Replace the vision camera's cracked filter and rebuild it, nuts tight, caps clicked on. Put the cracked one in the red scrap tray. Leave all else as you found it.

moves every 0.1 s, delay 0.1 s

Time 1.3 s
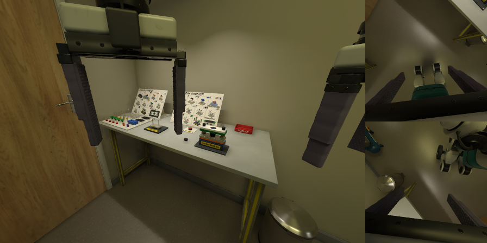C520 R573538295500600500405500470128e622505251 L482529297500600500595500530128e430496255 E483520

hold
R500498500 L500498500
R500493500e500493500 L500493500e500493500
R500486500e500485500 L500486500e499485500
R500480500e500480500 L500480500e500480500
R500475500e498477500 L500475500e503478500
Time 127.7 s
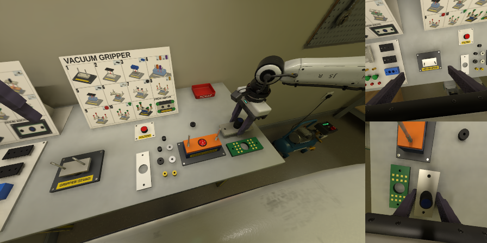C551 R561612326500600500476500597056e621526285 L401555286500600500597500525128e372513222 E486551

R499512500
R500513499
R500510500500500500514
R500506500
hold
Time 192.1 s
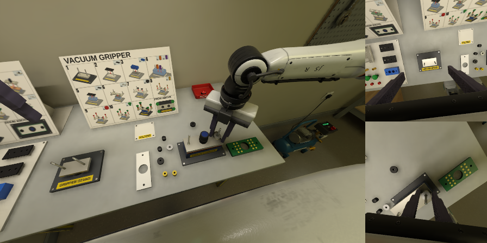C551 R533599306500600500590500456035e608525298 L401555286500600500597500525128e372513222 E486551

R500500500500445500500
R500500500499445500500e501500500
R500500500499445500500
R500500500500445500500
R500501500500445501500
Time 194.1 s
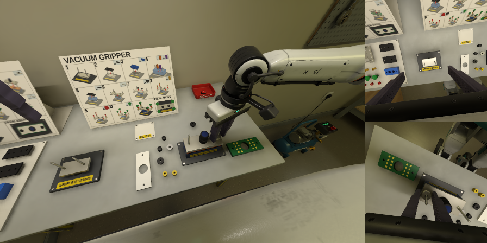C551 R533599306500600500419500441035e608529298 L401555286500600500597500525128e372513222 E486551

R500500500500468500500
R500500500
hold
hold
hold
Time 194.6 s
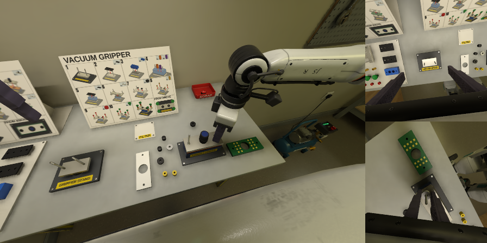C551 R533599306500600500457500410026e608529298 L401555286500600500597500525128e372513222 E486551

R500500500500504500500
R500500500500523500500
R500500500500544500500
R500500500500553500500e499496500
R500500500500555499500
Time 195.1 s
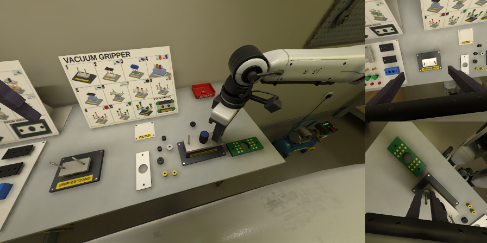C551 R533599306500600500429500430023e608529298 L401555286500600500597500525128e372513222 E486551

R501500500500555499500
R501500500500555500500
R501500500500555500500e500496499
R501500500500555500500
R501500500500555500500
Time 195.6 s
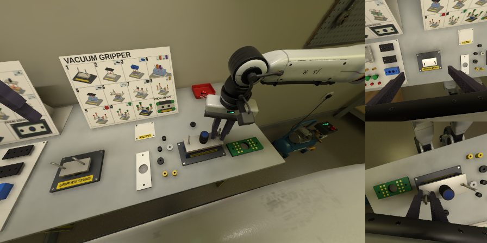C551 R533599306500600500404500528023e608528298 L401555286500600500597500525128e372513222 E486551

R501500500500555500500
R501500500500555499500e498497501
R501500500500555499500
R501500500500555500500
R501500500500555500500e501497499
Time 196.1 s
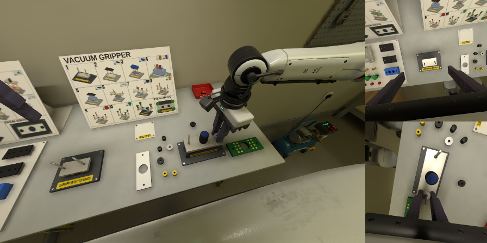C551 R533599306500600500477500597023e608527298 L401555286500600500597500525128e372513222 E486551

R501500500500555500500
R501500500500555500500
R501500500500555500500e501497499
R501500500500555500500
R501500499500556500500
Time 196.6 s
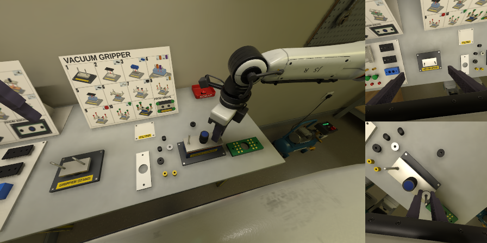C551 R533599306500600500573500568023e608526298 L401555286500600500597500525128e372513222 E486551

R501500499500556500500
R501500499500555500500e501496499
R501500499500555500500
R501500499500555500500
R501500499500555500500e501497499
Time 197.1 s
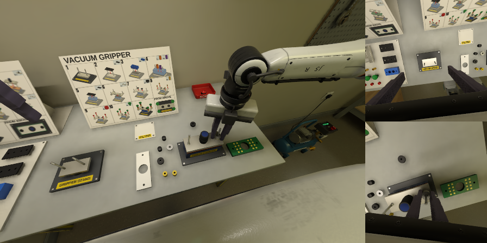C551 R533599306500600500595500469023e608525298 L401555286500600500597500525128e372513222 E486551

R500500499500555500500
R500500499500551500515
R500500500500531500512
R500500500500510500500
hold
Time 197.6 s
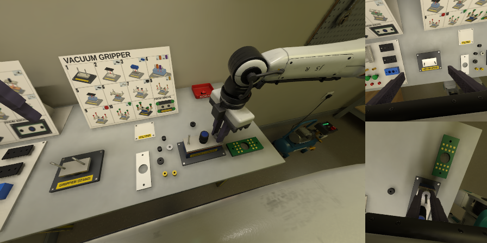C551 R533599306500600500535500406023e608524298 L401555286500600500597500525128e372513222 E486551

R500500500
hold
hold
hold
R500500500500476500500
R500500500500453500500e500499500
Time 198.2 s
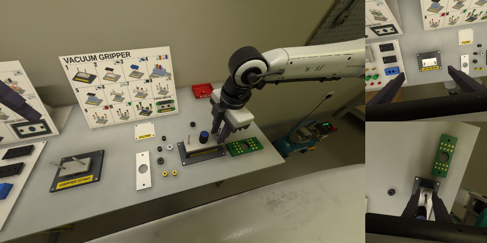C551 R533599306500600500538500408035e608524298 L401555286500600500597500525128e372513222 E486551

R500501500500445500500
R500500500500444500500
R500500500500444500500
R500500500500445500500e499499500
R500500500500445500500
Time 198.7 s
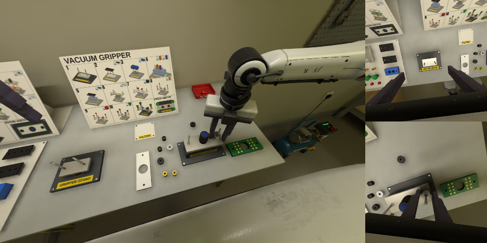C551 R533600306500600500599500488035e608526298 L401555286500600500597500525128e372513222 E486551

R500500500500444500500
R501500500500444500500
R500500500500444500500
R500500500499444500500e501500500
R500500500499444500500
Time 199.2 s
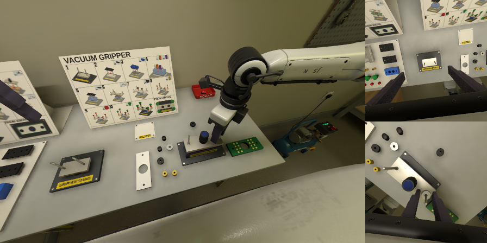C551 R533600306500600500558500581035e608527298 L401555286500600500597500525128e372513222 E486551

R500500500500445500500
R500500500500445500500
R500500500500444500500e500500500
R500500500500444500500
R500500500500444500500
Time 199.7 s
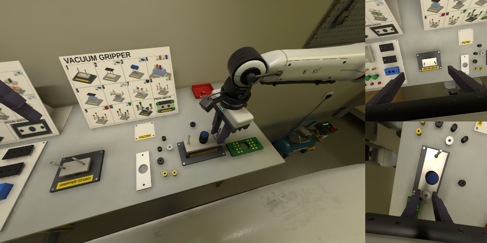C551 R533600306500600500456500590035e608528298 L401555286500600500597500525128e372513222 E486551

R500500500499445500500e501501500
R500500500499445500500
R500500500500444500500
R500500500500444500500e500500500
R500500500500448500465
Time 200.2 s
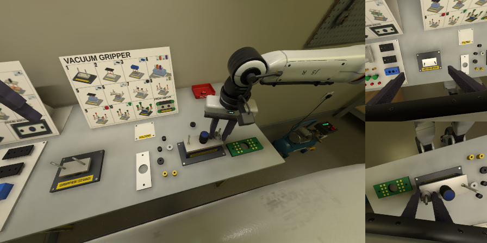C551 R533600306500600500400500505035e608529298 L401555286500600500597500525128e372513222 E486551

R500500500500468500500
R500500500500489500500
hold
hold
hold
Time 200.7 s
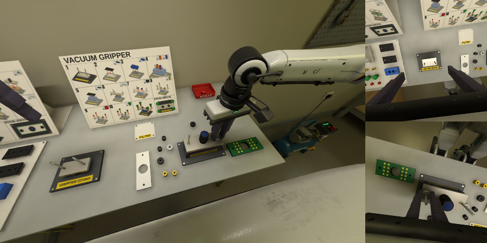C551 R533599306500600500406500466023e608529298 L401555286500600500597500525128e372513222 E486551

R500500500500505500500
R500500500500524500500
R500500500500545500500
R501500500500554500500e500495499
R501500500500556500500
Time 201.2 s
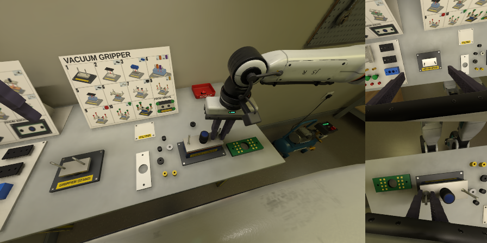C551 R533599306500600500401500512023e608529298 L401555286500600500597500525128e372513222 E486551

R501500500500556500500
R501500500500556500500
R501500500500556500500
R501500500500556499500e501496500
R501500500500556499500
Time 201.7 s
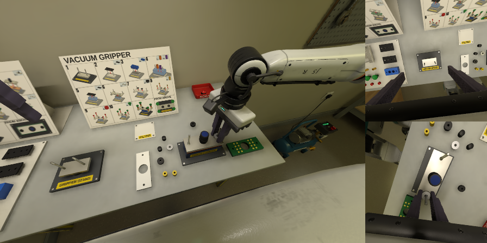C551 R533600306500600500463500593023e608528298 L401555286500600500597500525128e372513222 E486551

R501500500500556499500
R501500500500556499500e501497500
R501500500500556500500
R501500499500556500500
R501500499500556500500e501497499
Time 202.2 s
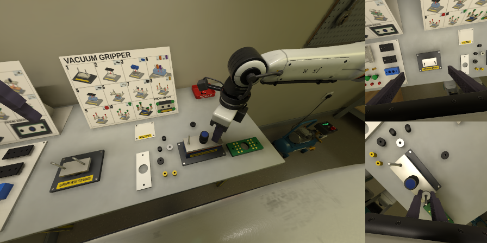C551 R533600306500600500564500576023e608527298 L401555286500600500597500525128e372513222 E486551

R501500499500556500500
R501500499500556500500
R501500499500557500500e498498500
R501500499500553500500
R501500499499533500500
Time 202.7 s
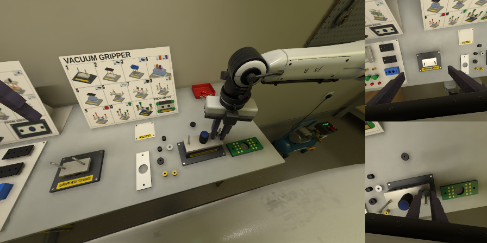C551 R533600306500600500598500481023e608526298 L401555286500600500597500525128e372513222 E486551

hold
R501500500500504499500
hold
hold
R501500500500502500515
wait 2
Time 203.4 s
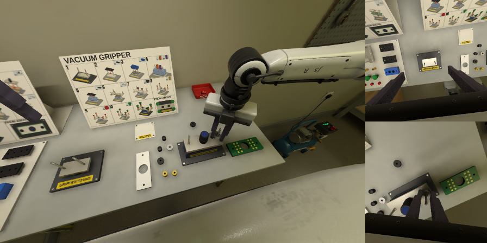C551 R533600306500600500593500463023e608526298 L401555286500600500597500525128e372513222 E486551

hold
hold
hold
R499498500500499500500
R499489500500493500500
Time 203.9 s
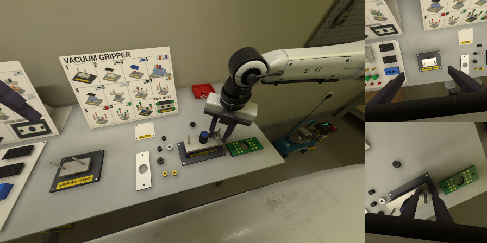C551 R534600306500600500593500462038e608526298 L401555286500600500597500525128e372513222 E486551

R500478500500484500500
R500465500500469500500e501484496
R499456500500457500500
R492463500499456500500
R482476499499459500500
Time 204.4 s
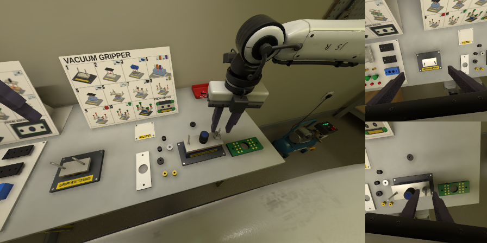C551 R533585306500600501600500506038e608520296 L401555286500600500597500525128e372513222 E486551

R467489499500457500500
R454497498500452500500
R447501497500449500500e448496524
R446502497500447500500e446498520
R447509497500448500500e447505517
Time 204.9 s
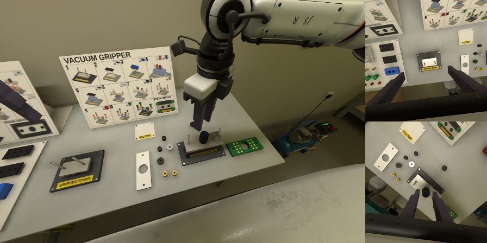C551 R514578305500600500559500581038e588516307 L401555286500600500597500525128e372513222 E486551

R449517498500451501500e450511513
R459531498500460501500
R471544499500472501500
R485551500500485502500
R495552500501494502500
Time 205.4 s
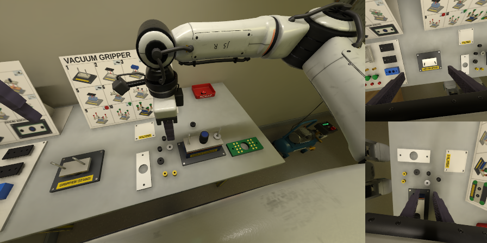C551 R490591304502600499481501598038e563524313 L401555286500600500597500525128e372513222 E486551

R499541500
R500526500
R501513501
hold
R500500500
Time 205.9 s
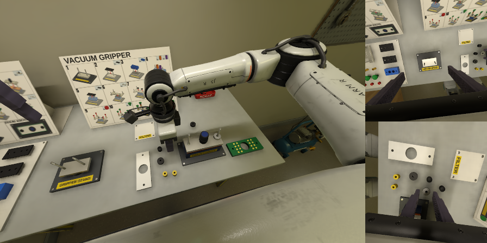C551 R488610304500600500476500597038e562534314 L401555286500600500597500525128e372513222 E486551

hold
R500501500
R500507500
R500514500
R500517500
R500515500
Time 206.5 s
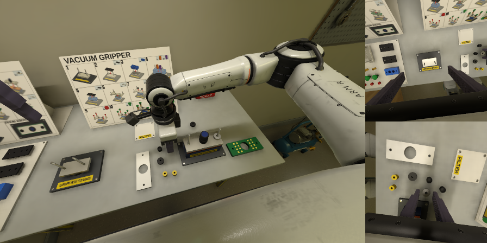C551 R488613304500600500476500597038e562536314 L401555286500600500597500525128e372513222 E486551

R500509500
hold
hold
R500500500500500500462
hold
hold
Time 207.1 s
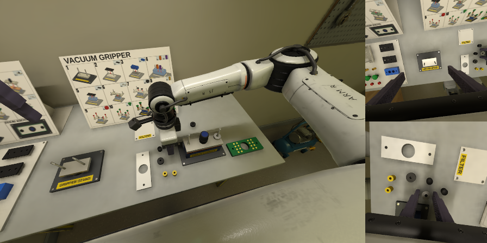C551 R488617304500600500476500597038e561538314 L401555286500600500597500525128e372513222 E486551

hold
hold
hold
R500491500
R500481500500497500500
R500473500500480500500
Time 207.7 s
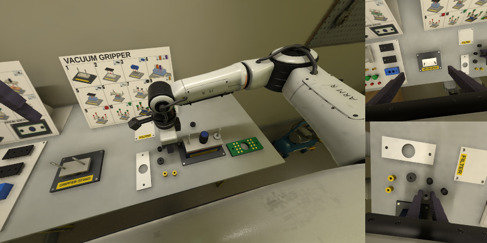C551 R488616304500600500476500597023e562537314 L401555286500600500597500525128e372513222 E486551

R500468500499461500500
R500466500500452499500
R501465500500449499500
R501466499500448500500
R503468500500448500500e503485498
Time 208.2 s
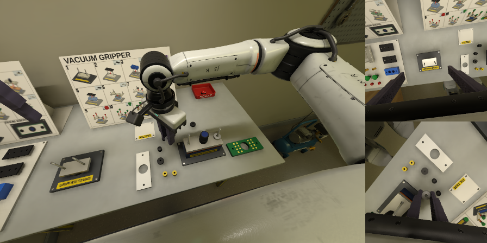C551 R488599304500600500419500558023e562529314 L401555286500600500597500525128e372513222 E486551

R506472499500448500500e505487498
R509475498499448499500
R513478497500448499500
R516482496500448500500
R520486495500448500500
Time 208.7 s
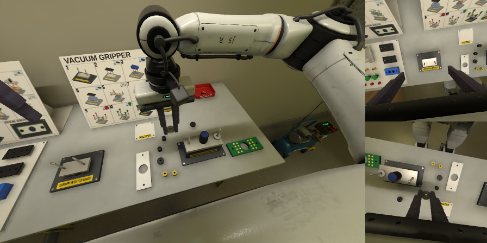C551 R492583303500600500407500463023e566523313 L401555286500600500597500525128e372513222 E486551

R524490495500449499500
R525497494500453499500
R524504494499460499500e522507497
R516511496499475500500
R507514498500489500500
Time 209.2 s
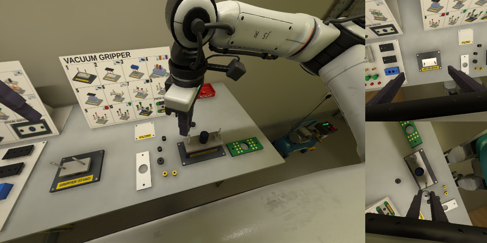C551 R505580300500600500472500404023e578526312 L401555286500600500597500525128e372513222 E486551

R502510499
hold
hold
hold
R500503501
R500508501
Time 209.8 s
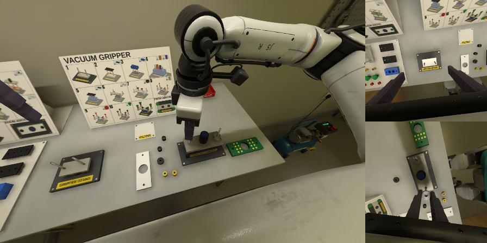C551 R507584299500600500482500402023e580529312 L401555286500600500597500525128e372513222 E486551

R500515500
R500520500
R500523500
R500524500
R500519500
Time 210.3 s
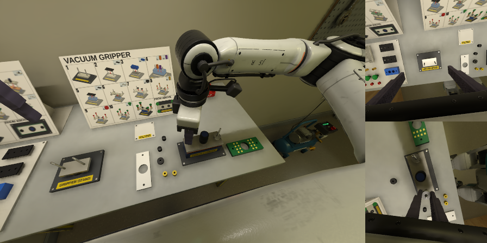C551 R507592299500600500482500402023e580533312 L401555286500600500597500525128e372513222 E486551

R500512500
R500506500
hold
R501501500
hold
R501501500500503500500
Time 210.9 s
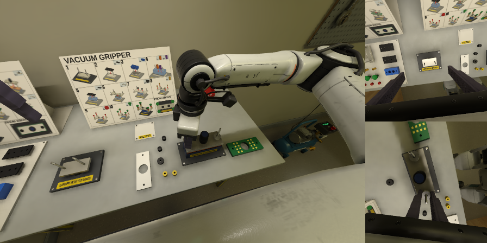C551 R507598299500600500482500402023e581537312 L401555286500600500597500525128e372513222 E486551

R501501500500523500500
R501501500500545499500
R501501500500554499500e500497501
R501501500500555500500
R501501500500555500500
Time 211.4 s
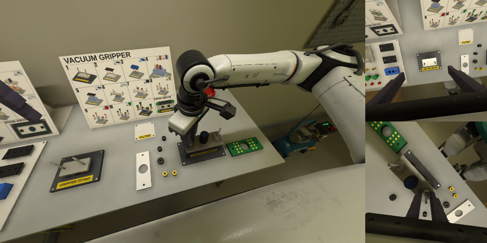C551 R507599299500600500432500426023e581536312 L401555286500600500597500525128e372513222 E486551

R501501500500555500500
R501501500500555500500e500498499
R501501500500556499500
R500501500500556500500
R500501500500555500500e500497500 Le501500500
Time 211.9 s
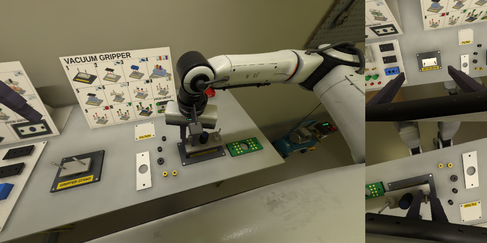C551 R507599300500600500403500523023e581536312 L401555286500600500597500525128e372513222 E486551

R500501500500555500500
R500501500500555500500
R500501500500555500500
R500501500500555500500
R500501500500555500500
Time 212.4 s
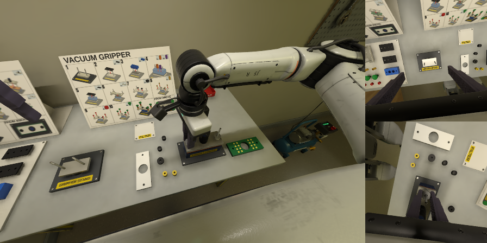C551 R507598299500600500472500596023e581534312 L401555286500600500597500525128e372513222 E486551

R500501500500555500500e500497500
R500501500500555500500
R500501500500555500500
R500501500500555500500
R500501500500555500500e500497500
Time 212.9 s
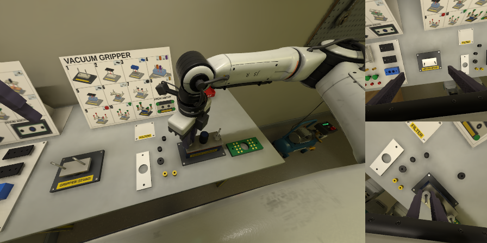C551 R507599299500600500570500571023e581534312 L401555286500600500597500525128e372513222 E486551

R500501500500555500500
R500501500500555500500
R500501500500555500500
R500501500500555500500e500497500
R501501500500555500500 Le500503501
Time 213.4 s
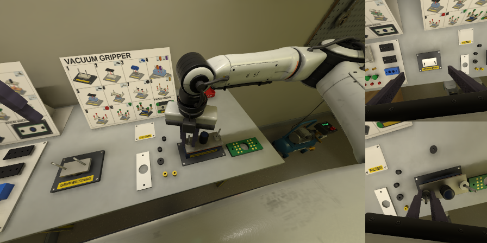C551 R507599299500600500597500474023e581534312 L401556286500600500597500525128e372513222 E486551

R501501500500551500515e500496499
R501501500500532500512
hold
hold
R499500501500500500500
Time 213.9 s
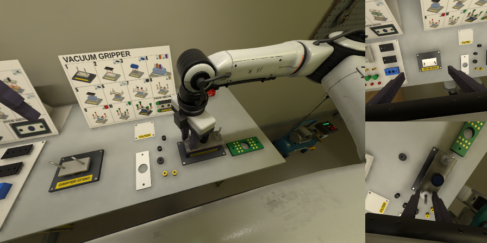C551 R507598299500600500557500418035e581530311 L401554286500600500597500525128e372513222 E486551

hold
R500500500
hold
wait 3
R500500500500476500500
R500500500500453500500
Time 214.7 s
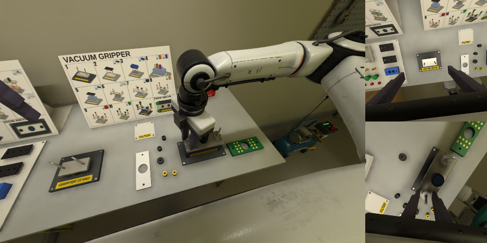C551 R507598299500600500557500418035e581531312 L401554286500600500597500525128e372513222 E486551

R500500500500446500500
R500500500500445500500
R500499500500445500500
R500499500500445500500e498498500
R500500500500445500500
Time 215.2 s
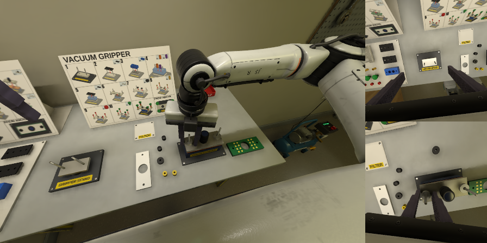C551 R507598300500600500600500502035e581533312 L401554286500600500597500525128e372513222 E486551

R500500500500445500500
R500500500500445500500
R500500500500445500500
R500500500499445500500
R500500500499445500500
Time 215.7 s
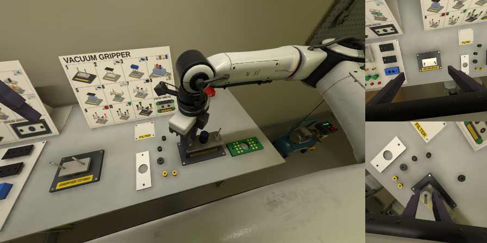C551 R507598300500600500556500583035e581534312 L401555286500600500597500525128e372513222 E486551

R500500500500445501500e501500500
R500500500500445501500
R500500500500445500500
R500500500500445500500
R499499500500445500500
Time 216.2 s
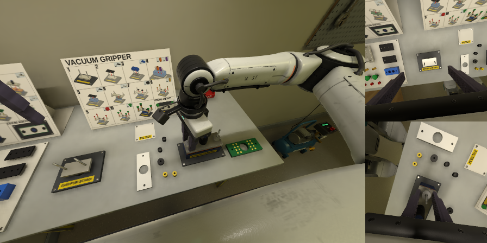C551 R507601300500600500446500584035e581537312 L401557286500600500597500525128e371514222 E486551

R500500500500445500500
R500500500500445500500
R500500500500445500500
R500500500500445500500
R500500500500445500500
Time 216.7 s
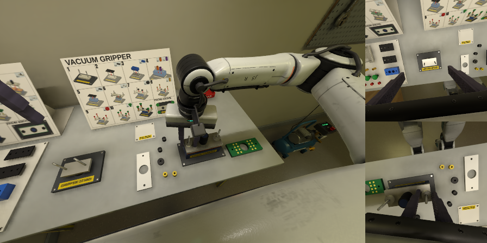C551 R507600299500600500400500495035e581538312 L401557286500600500597500525128e371514222 E486551

R500499500500445500500
R500499500500445500500
R500500500500445500500
R500500500500449500465
R500500500500469500500
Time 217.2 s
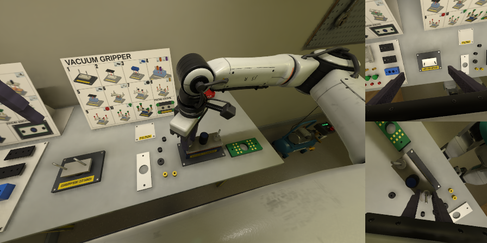C551 R507600299500600500456500410035e581539312 L401557286500600500597500525128e371514222 E486551

R500500500500490500500
hold
R500500500500504500500
R500500500500523500500e499496501
R500500500500544500500
